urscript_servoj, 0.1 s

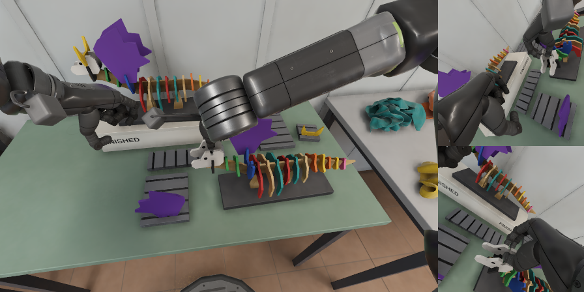R joints 119 24 -109 125 65 -79 108, 411 -35 1042, 7 1 -100, 100 -3 7, 10, tips 15 34 124, 24 58 125, 7 60 125, -10 43 56, -22 42 51. L joints 138 57 -124 127 94 -45 30, 400 150 1102, 4 -4 -100, -77 64 -6, 24, tips 17 -20 106, 16 -74 107, 6 -44 74, -10 -40 66, -22 -39 60. Torso joints 312. Base. Head -8 47. Camera 84 -10 1400, 65 -9 -75, -14 -99 0
servoj([2.0691, 0.4124, -1.9011, 2.1848, 1.1340, -1.3761, 1.8862]) # right
rq_move(228) # right
set_thumb([0.015, 0.034, 0.124]) # right
set_index([0.024, 0.058, 0.125]) # right
set_middle([0.007, 0.060, 0.125]) # right
set_ring([-0.010, 0.043, 0.056]) # right
set_little([-0.022, 0.042, 0.051]) # right
servoj([2.4121, 0.9942, -2.1569, 2.2140, 1.6473, -0.7926, 0.5220]) # left
rq_move(190) # left
set_thumb([0.017, -0.020, 0.106]) # left
set_index([0.016, -0.074, 0.107]) # left
set_middle([0.006, -0.044, 0.074]) # left
set_ring([-0.010, -0.040, 0.066]) # left
set_little([-0.022, -0.039, 0.060]) # left
set_torso([0.312])
set_base([0.000, 0.000, 0.0000])
set_head([-0.1380, 0.8264])

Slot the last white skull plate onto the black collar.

servoj([2.0930, 0.4272, -1.8744, 2.1683, 1.1746, -1.3693, 1.8295]) # right
rq_move(223) # right
set_thumb([0.015, 0.032, 0.123]) # right
set_index([0.024, 0.061, 0.125]) # right
set_middle([0.006, 0.061, 0.126]) # right
set_ring([-0.010, 0.041, 0.062]) # right
set_little([-0.021, 0.040, 0.056]) # right
rq_move(189) # left
set_thumb([0.017, -0.019, 0.107]) # left
set_little([-0.021, -0.039, 0.059]) # left
set_base([0.000, 0.000, 0.0001])
set_head([-0.1393, 0.8266])
